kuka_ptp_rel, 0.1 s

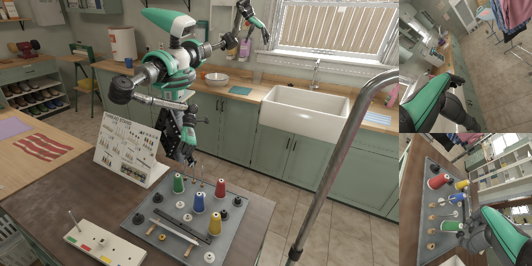R joints 52 92 -81 134 34 -93 89, 283 -441 173, -30 -29 -91, 70 -71 0, 10, tips 15 29 124, 15 64 126, 6 44 74, -10 40 66, -21 39 60. L joints 104 52 -52 103 80 -112 44, 424 230 600, 0 1 -100, -100 0 0, 96, tips 15 12 123, 21 -106 124, 4 -106 125, -13 -107 122, -28 -104 102. Torso joints 448. Base. Camera 690 -1168 826, -35 77 -53, 91 42 1

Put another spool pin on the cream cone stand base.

R: PTP_REL {A1 -0.76, A2 -0.88, A3 -0.60, A4 -0.86, A5 -0.98, A6 0.49, A7 0.81}
R: GRIP(10.4)
L: PTP_REL {A1 0.00, A2 0.05, A3 0.03, A4 0.04, A5 0.03, A6 -0.01, A7 0.00}
